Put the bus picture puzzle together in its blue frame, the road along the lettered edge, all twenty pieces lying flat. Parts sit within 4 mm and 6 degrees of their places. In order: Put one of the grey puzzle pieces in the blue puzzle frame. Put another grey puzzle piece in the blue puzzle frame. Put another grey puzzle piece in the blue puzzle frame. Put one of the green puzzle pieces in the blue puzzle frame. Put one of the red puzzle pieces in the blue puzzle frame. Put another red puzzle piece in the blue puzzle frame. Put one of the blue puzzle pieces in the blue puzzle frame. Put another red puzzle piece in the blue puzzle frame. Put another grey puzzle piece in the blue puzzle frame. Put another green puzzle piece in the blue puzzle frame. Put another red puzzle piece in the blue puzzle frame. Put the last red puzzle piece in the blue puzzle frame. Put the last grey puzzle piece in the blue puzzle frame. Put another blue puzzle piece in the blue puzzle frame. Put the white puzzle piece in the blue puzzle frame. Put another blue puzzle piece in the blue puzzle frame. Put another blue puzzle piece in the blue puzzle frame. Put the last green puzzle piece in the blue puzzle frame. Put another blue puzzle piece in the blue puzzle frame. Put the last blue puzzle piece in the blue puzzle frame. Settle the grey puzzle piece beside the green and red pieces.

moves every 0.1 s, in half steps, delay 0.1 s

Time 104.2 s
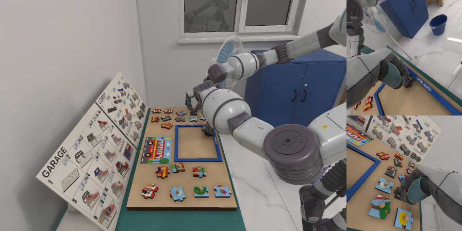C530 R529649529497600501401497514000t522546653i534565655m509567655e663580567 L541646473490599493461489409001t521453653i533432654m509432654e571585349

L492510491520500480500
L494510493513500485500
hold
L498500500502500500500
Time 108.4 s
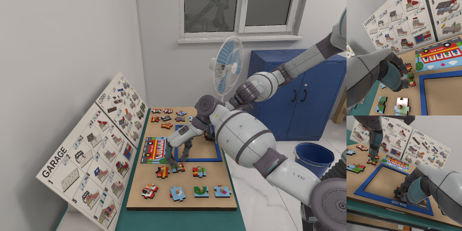C530 R543645459481597487403483516000t521546653i534565655m509567655e659606546 L501642414496600500593504536018t521461653i533423654m509423655e592605327

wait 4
R498504500500502500500 L498506498
R498508500500504500500 L498514498500502500500t500498500i500501500m500502500
R498510500 L500522500t500495500i500504500m500506500
R500506502 L500524500t500495500i500504500
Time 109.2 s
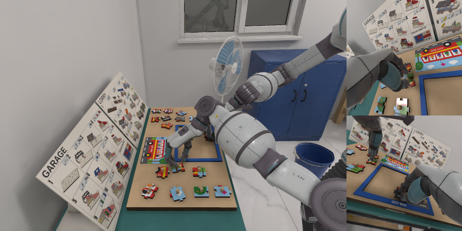C530 R543646459481597487403484518000t521546653i534565655m509567655e659606546 L501643414496600500594504535017t521461653i533423654m509424655e592605327

R503504504 L500520500t500495500i500505500m500506500
R505502505 L500514500t500496500i500505500m500506500
R505502505502500500500 Lt500496500i500505500m500506500
R503502504504500497500 Lt500498500i500505500m500501499
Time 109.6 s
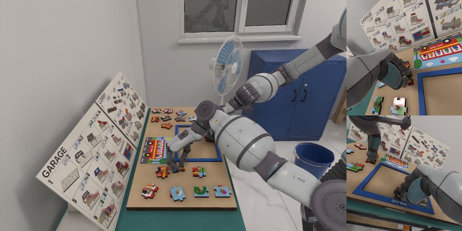C530 R544647460481597487403483518000t522546653i534565655m509567655e660606546 L500647413496600500594504535004t521455653i534429655m509431655e593606327

R498506498507500493500 Lt500498499i500501499m500501499
R493508495512500487500 Lt500494498i499502499m500502499
R490510492517500482500 Lt501496498i499500499
R490510492520500480500t500503499 Li499502499
